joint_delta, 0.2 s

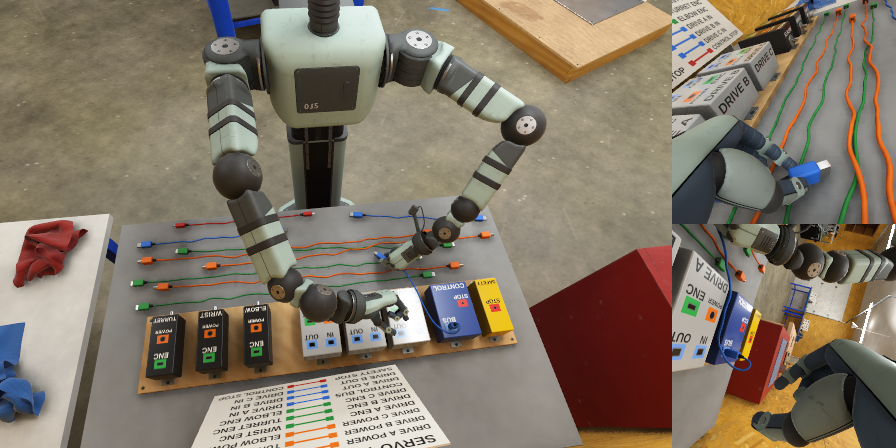R joints 91 0 35 42 -39 -37 -118, 633 99 1021, 57 55 -61, -62 77 12, 16, tips 13 19 105, 13 59 106, 5 37 62, -8 34 56. L joints 85 50 46 99 5 -16 -82, 405 144 844, -33 -32 -89, -66 75 -3, 2, tips 13 -30 104, 13 -51 105, 6 -37 54, -8 -34 49. Torso joints 816. Base. Camera 795 -88 1778, -48 10 -87, 13 99 4

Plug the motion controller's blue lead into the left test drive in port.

R500500500500500500500499i500500500m500500499r501500500 L500500500499500499500498t501489496i502511497m500500499r500499499 B500500500
